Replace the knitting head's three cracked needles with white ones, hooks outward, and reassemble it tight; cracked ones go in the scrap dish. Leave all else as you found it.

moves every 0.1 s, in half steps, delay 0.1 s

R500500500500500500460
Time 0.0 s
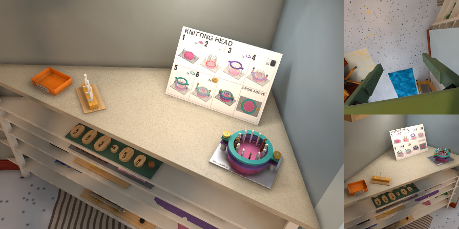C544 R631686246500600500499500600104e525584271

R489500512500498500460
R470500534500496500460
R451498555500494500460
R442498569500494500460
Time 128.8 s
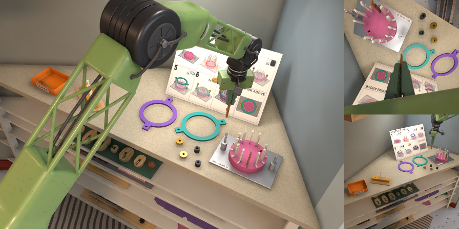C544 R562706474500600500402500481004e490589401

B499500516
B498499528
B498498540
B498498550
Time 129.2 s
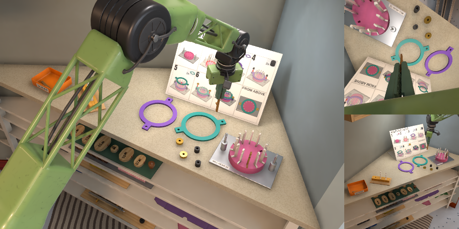C544 R550706483500600500403500475004e485589405

B498498558
B497497566
B496497572
B495498576
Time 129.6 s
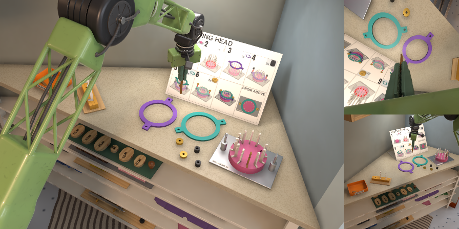C544 R514706508500600500409500458004e466589418

B495498578
B496498578
B496498576
B495499573
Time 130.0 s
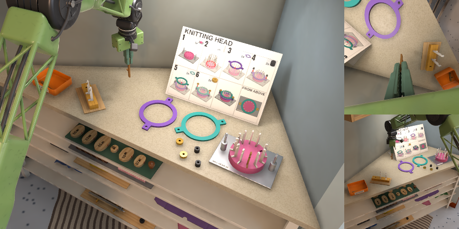C544 R461706529500600500422500438004e435589430

B495499568
B496499562
B497500553
B498500544
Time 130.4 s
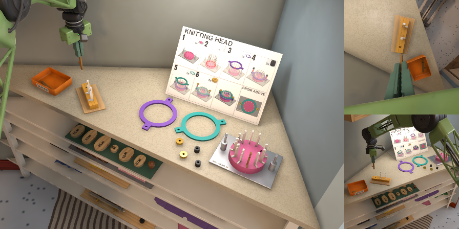C544 R413706536500600500436500424004e406589434

B498500533
B499500522
B499500510
hold
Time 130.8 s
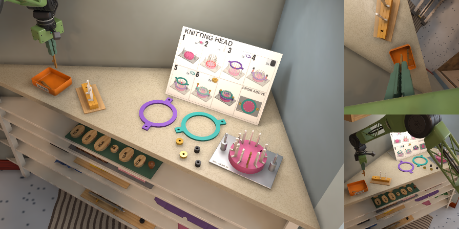C544 R391706537500600500443500418004e391589434

hold
hold
hold
R487500520516480509500
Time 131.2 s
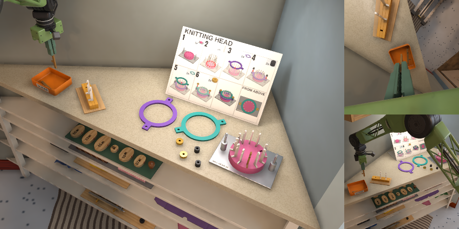C544 R392706537500600500443500418004e391589434

R473500540532458517500
R472496544534456521500
R472496539530460524500
R474498536528462524500
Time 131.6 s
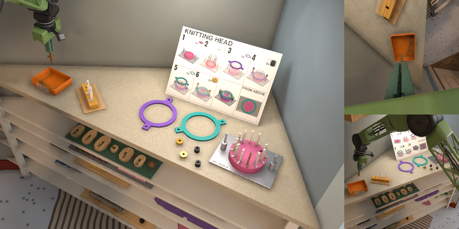C544 R386706544486598517465511407004e392587433

R473506533527464526500
R471528532523466529500
R471548532519468528500
R480578523514478521500
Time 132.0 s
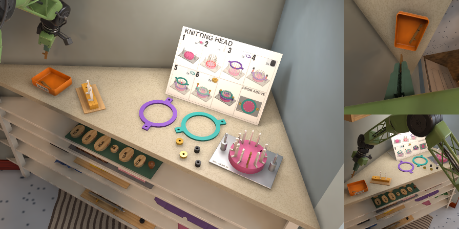C544 R380709551462589527487524404004e397590435

R492604510
R497604501
R500584500
R501556498
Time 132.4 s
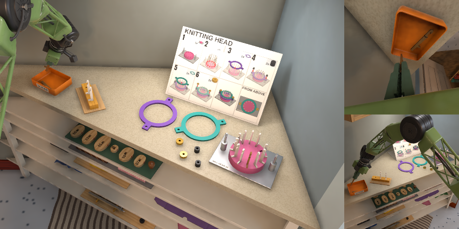C544 R378730553455585528492527404004e400602445

R501542498500500500524
R500524500
R500510500
hold
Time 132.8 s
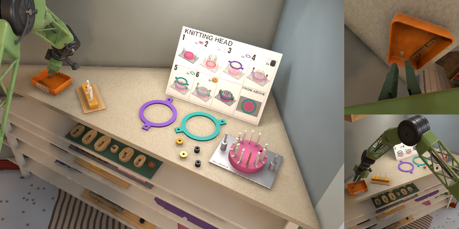C544 R379737553455585528492527404025e401607449

hold
hold
hold
R500496500
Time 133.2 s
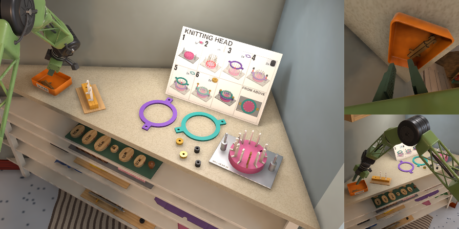C544 R379737553455585528492527404030e401607449

R500476500
R504452497499498497500
R520430488497494494500
R541426475493488487484
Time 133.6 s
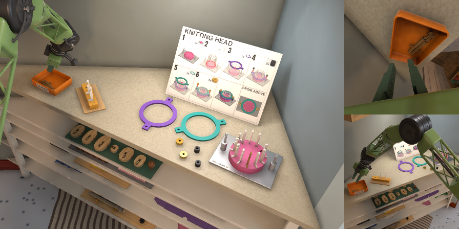C544 R379730553456585527494527404030e400605447

R571450457489480478500
R594484444487474470500
R609502439487472465500
R608504436488472464500
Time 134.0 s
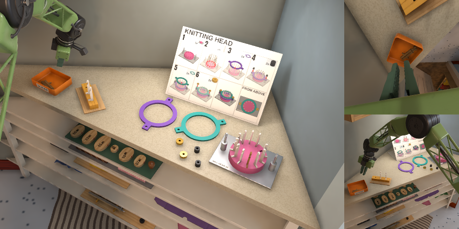C544 R396722542468594514513519403014e404597440

R610502437488472464500
R608504441488476464500
R591504450490480467500
R569502462494484474500
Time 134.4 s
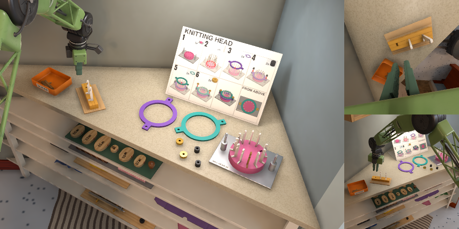C544 R418722529491600502534505406014e409592436

R540502481
R515502494498498495500
hold
hold
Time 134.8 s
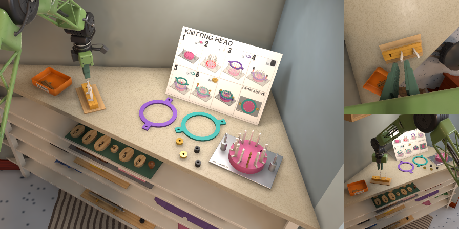C544 R425722525500600500539500408014e411590434

R501518498
R500538500
R500544500
R500538500
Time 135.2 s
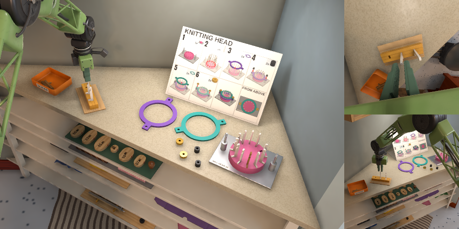C544 R425728526500600500539500408014e411592435

R500534500
R500534500
R500518500
R500504500
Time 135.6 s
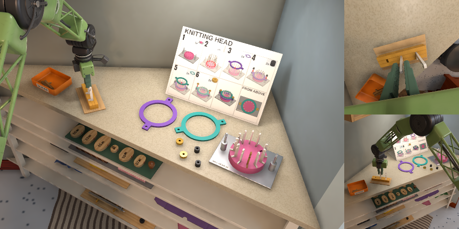C544 R425735525500600500539500408014e411596439

hold
R500500500500500500486
hold
hold
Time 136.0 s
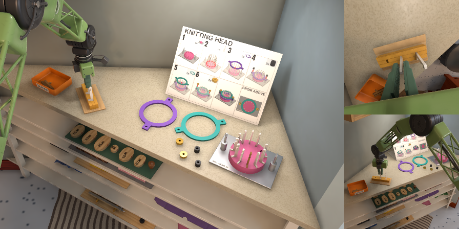C544 R425735525500600500539500408007e411596439

hold
hold
hold
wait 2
R500476500
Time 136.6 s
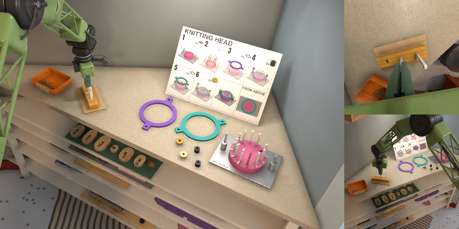C544 R425735525500600500539500408004e411596439

R500454500
R500440500
R500444500
R500444500
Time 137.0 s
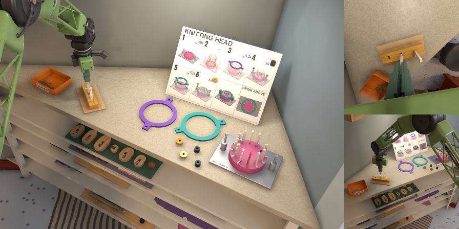C544 R425727525500600500539500408004e411592436

R500442500
R500444500
R499444502500502500500
R501450510500520500500
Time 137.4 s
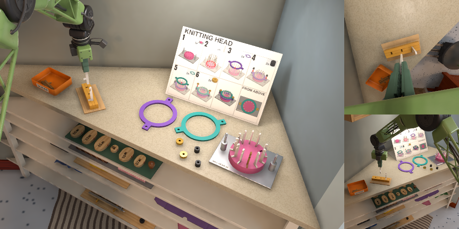C544 R425714526500600500539500408004e410587431

R506460522500540500500
R510478533500556500500
R509492534500562500500
R508502532500558500500
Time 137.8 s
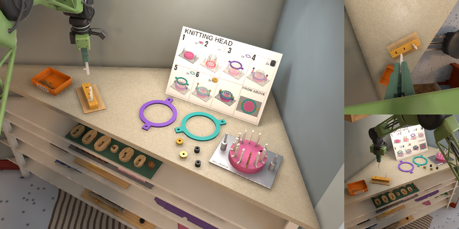C544 R426705530500600500513500401004e410586430

R506502526500548500500
R503498515500528500500
R500502504500510500500
R500500500
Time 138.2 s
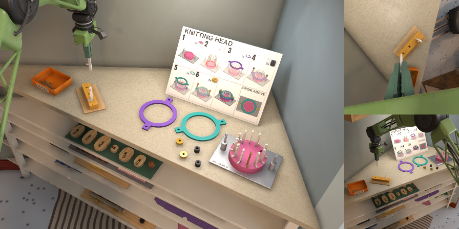C544 R428706535500600500479500402004e411590433

hold
B500500499
B500500494
B501500484
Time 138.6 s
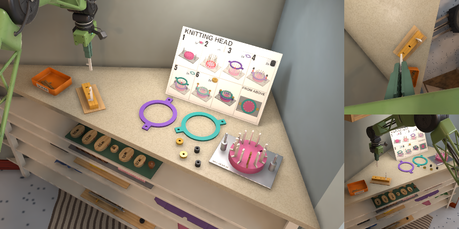C544 R428706535500600500478500402004e411590433

B502500472
B503500460
B503500450
B504500441
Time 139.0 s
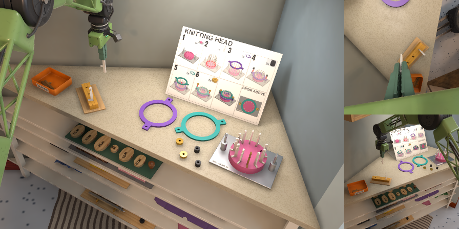C544 R447706532500600500471500404004e422590432

B504500434
B504501429
B505501425
B505501422
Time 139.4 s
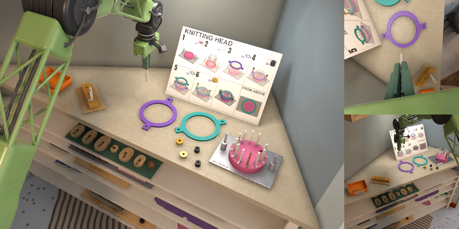C544 R492706518500600500453500412004e448590425

B505502421
B504502423
B504502427
B504502432
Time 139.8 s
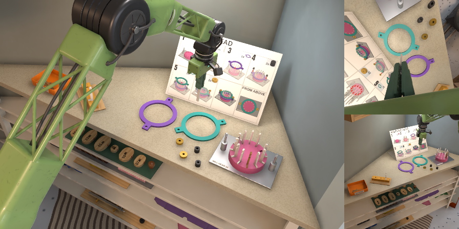C544 R542706491500600500434500425004e477590410

B504502438
B503502447
B502501457
B502501467
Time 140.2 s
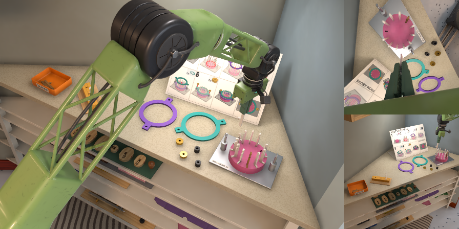C544 R576706460500600500421500439004e497590393

B501501478
B500500490
hold
hold
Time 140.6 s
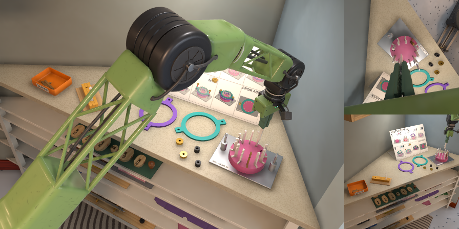C544 R587706447500600500417500445004e504590386

hold
hold
R505500503500530500500
R510500508500562500500
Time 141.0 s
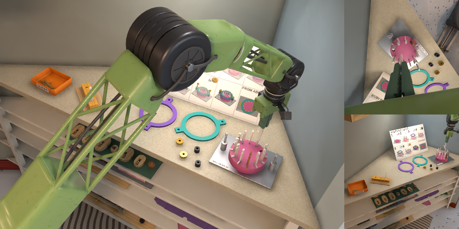C544 R586706447500600500417500445004e504590386

R511500508500576500500
R511500508500580500500
R514500508500580500500
R514500508500580500500
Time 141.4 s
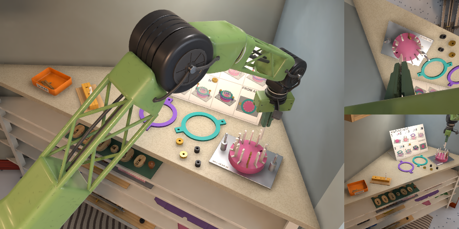C544 R589705449500600500400500494004e505592387

R511500508500582500500
R511500508500582500500
R513502509500580500500
R514500508500580500500
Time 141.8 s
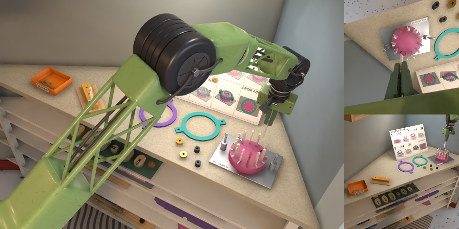C544 R591705451500600500415500553004e507594388

R513506509501580498500
R511518508501580498500
R508540507500558500500
R505562503500526500500
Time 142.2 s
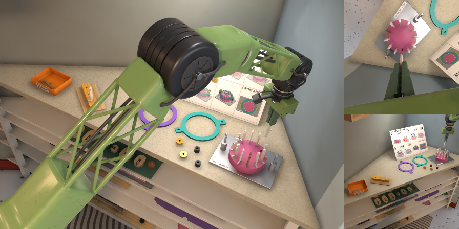C544 R594707453500600500460500592004e509597390

R502568501
R498560499
R498540499
R500520500
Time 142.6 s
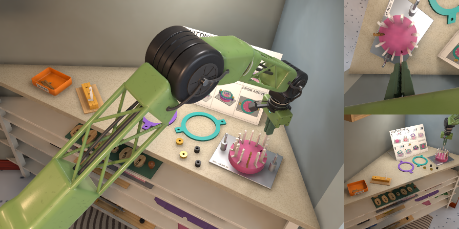C544 R595720453500600500471500596004e512603392

hold
R500498500
hold
hold
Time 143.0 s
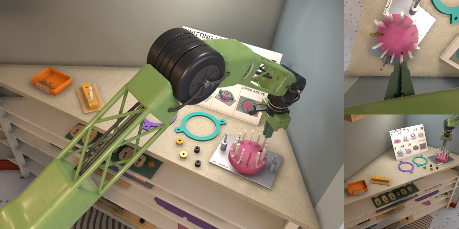C544 R595723453500600500471500596004e513604393

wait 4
R500512500
R499522502
R499528502
R500522500
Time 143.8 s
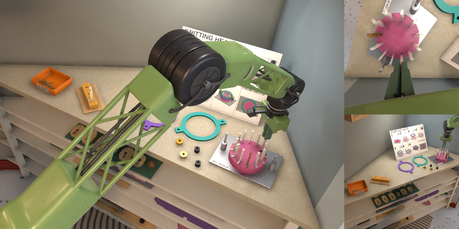C544 R595726453500600500471500596004e514605393

R500514500
hold
hold
hold
R500514500
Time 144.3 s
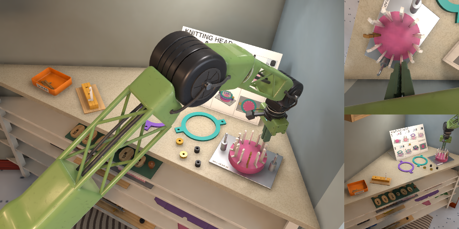C544 R595728453500600500471500596004e514606394

R500526500
R500528500
R500516500499500502510
R500506500500500500508
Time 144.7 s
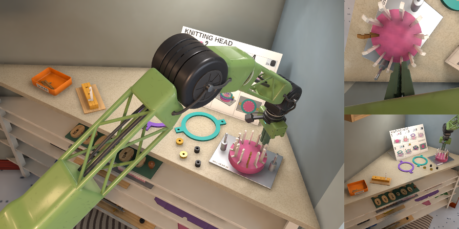C544 R595733453500600500471500596004e515608395

hold
hold
hold
hold
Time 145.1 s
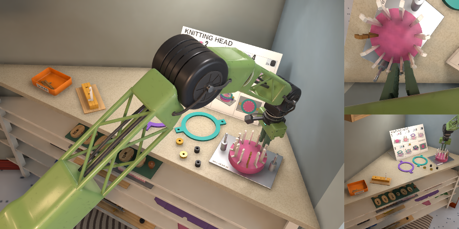C544 R595733453500600500471500596014e516609395

hold
R500468500
R497438496500496500500
R486432483500474500500
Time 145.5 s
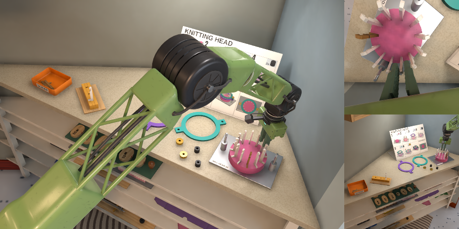C544 R595731453500600500471500596014e515608394

R475454470499448502500
R466476463500432500500
R461490458500424500500
R460498457499422502500
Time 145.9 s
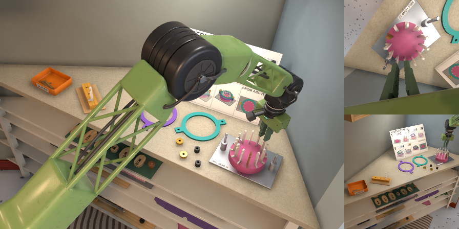C544 R590720448500600500441500581014e509598389

R461502458499424502500
R466510463500432500500
R473516469500444500500
R486512481499468502500
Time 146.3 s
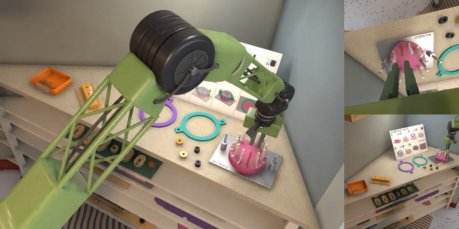C544 R581721439500600500407500537014e505590385

R495504493
R500502500
hold
R500502500
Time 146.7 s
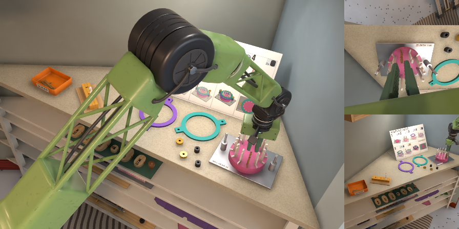C544 R579723437500600500403500523014e505589384

R500512500
R500524500500498500500
R500532500
R500534500
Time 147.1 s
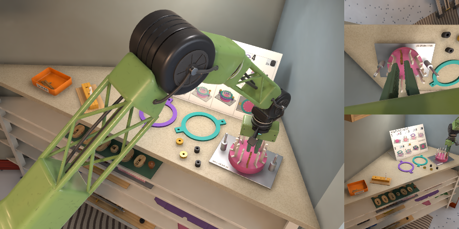C544 R579725437499600500403500523014e506591384

R500534500
R500530500
R500518500
hold
